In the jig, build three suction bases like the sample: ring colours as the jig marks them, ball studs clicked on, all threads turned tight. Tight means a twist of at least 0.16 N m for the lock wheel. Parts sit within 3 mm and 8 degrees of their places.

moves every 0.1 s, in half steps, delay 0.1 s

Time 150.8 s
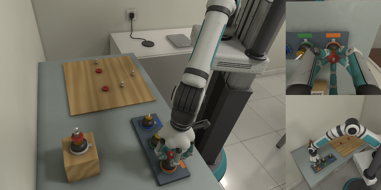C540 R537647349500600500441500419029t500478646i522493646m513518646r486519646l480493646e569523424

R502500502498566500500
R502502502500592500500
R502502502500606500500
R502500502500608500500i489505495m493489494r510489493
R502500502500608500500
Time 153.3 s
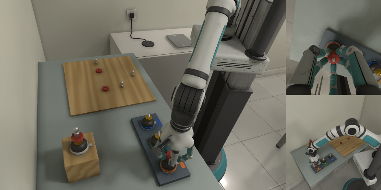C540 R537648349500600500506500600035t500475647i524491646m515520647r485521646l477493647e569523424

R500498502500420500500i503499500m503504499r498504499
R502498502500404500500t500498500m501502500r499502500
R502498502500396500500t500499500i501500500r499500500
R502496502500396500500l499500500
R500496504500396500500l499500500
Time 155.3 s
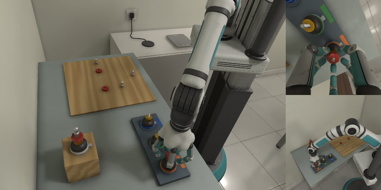C540 R537648349501600500554500416043t500471647i528490646m517524647r483524646l472491647e569523424

R502498504498396500500
R500498502498396500500
R500498502500396502500
R502498502500396502500
R502498502500396500500
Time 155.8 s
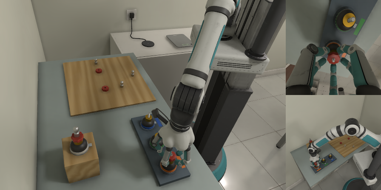C540 R537648349500600500600500496043t500471647i528490646m517524647r483524646l472491647e569523424

R500496502500396500500
R500498502500396500500
R502498502500410500500
R502498502500432500500
R502498502500454500500
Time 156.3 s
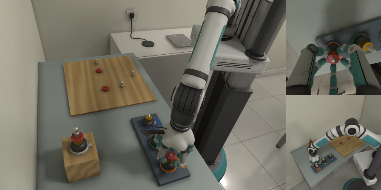C540 R537648349500600501569500572043t500471647i528490646m517524647r483524646l472491647e569523424

R502498502498472500500
R502498502498488500500
R500498502500496500500
hold
hold
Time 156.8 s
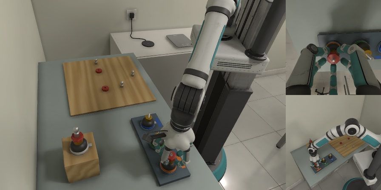C540 R537648349500600500559500581043t500471647i528490646m517524647r483524646l472491647e569523424

R502496502500504500500m500499500
R502496502500506500500t500504500i497502500m498496500r502498501l504501500
R502498502500506500500t500505500i496502500m497496500r502497501
R500498502500510500500t500505500i496502500m497496500r502497500l505502500
R500498502500520500500t500505500i495501500m497496500r503495500l505502500
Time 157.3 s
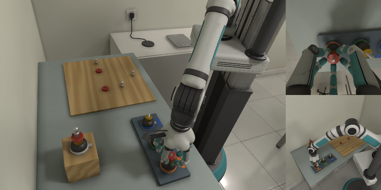C540 R537648349500600501563500578035t500475647i525492646m515521647r485521647l476492647e569523424

R502498504500536500500t500505500i495501500m498498500r503495500l505502500
R502500504500566500500t500500499i495501500m500500499l505502500
R502502502500592500500t500502499i499501499m498498498r501498499l501500499
R502504502500604500500t500506497i494502497m494493496r504494496l506502497
R502504502500606500500t500510496i489504494m492489494r506490493l510503494
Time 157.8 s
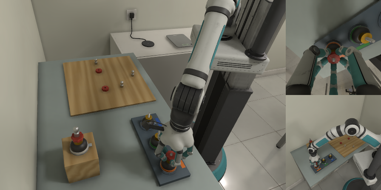C540 R537648349500600500597499523032t500476647i522492647m515520646r487520647l479493647e569524424

R502502502500608500500t500512495i486505493m490487493r507487493l513504493
R502502502500608500500t500511495i487506493m491488494
R502500502500608500500
R502500502500608500500m492488494
R502502502500606500500
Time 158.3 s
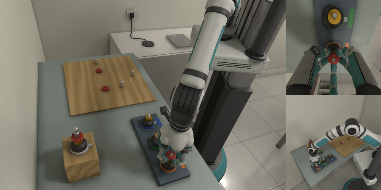C540 R537648349500600500572500431030t500477647i521492646m513519646r487519646l480493646e569523424

R502500502500606500500
R502500500500608500500
R502502500500608500500
R502502500500608500500
R502502500500608500500
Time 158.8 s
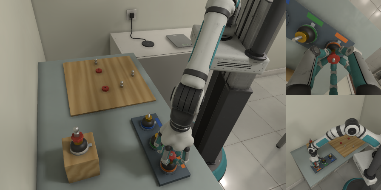C540 R537648349500600500481500402030t500477647i521492646m513519646r487519646l480493646e569524424

R502502500500606500500
R502502500500606500500m493488494r506488494l512504494
R502502500500608502500
R502502502500608502500
R502502502498608500500
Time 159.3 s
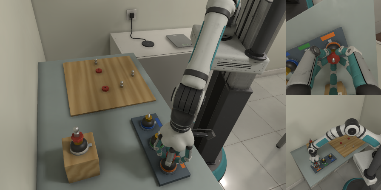C540 R537648349500600501408500462030t500477647i521492646m513519646r487519646l480493646e569524424

R500502502498608500500
R500502500500608500500m494487494
R500500500500606500500
R500500500500606500500
R500502502500608500500
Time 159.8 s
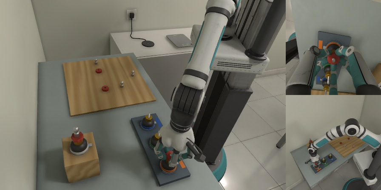C540 R537648349500600501418500557030t500477647i521492646m514519647r487519646l480493646e569524424

R502502502498608500500
R502502502498608502500
R500502500500606502500
R500500500500594500500
R500500502500576500500
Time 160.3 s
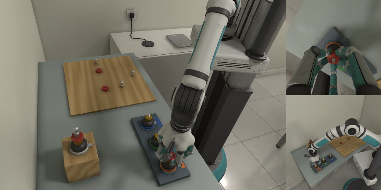C540 R537648349500600500499500600030t500477647i521493646m514519647r487519646l480493646e569524424

R500500502500548500500t500511495m495487494r505487494
hold
hold
Rt500510495i489505494m495488494r505488494l511503495
R500500502500494500500t500505498i495502498m498494498r502495498l505501498
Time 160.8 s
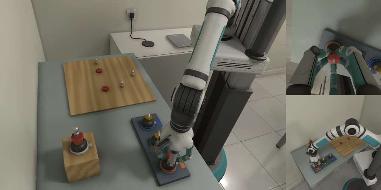C540 R537648349500600501520499598030t500477647i521493646m514519647r487519646l480493646e569524424

R500500502500492500500t500499500i500500501m500500501r500501500l499500500
R500500502498494500500i501500500m501500500
R500502502498494500500t500499500m501500500r500501500
R500502502500488500500i501500499m501500499l499500499
R500500502500468500500t500498500i502499500m502501500r499501500l498500500
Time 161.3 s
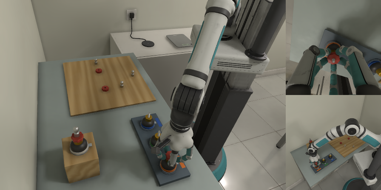C540 R537648349500600500514500599034t500475647i523492646m514520647r486520647l478493646e569524424

R502498502500444500500t500495500i505498500m504504500r497504500l495499500
R502498502500420500500m504504499l494498500
R502498502500402500500i503499500m502503499r497503500l496499500
R500498502500396500500
R500498502500396500500r499500500
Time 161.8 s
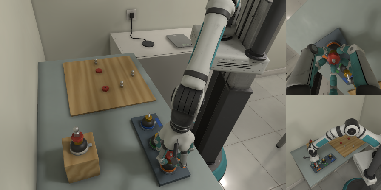C540 R537649349500600501443500582043t500470647i527491646m518524646r483524647l472491646e569524424

R502498502500396500500
R502498502500396500500
R502496502500396500500
R500496502500396500500
R500498502500396500500
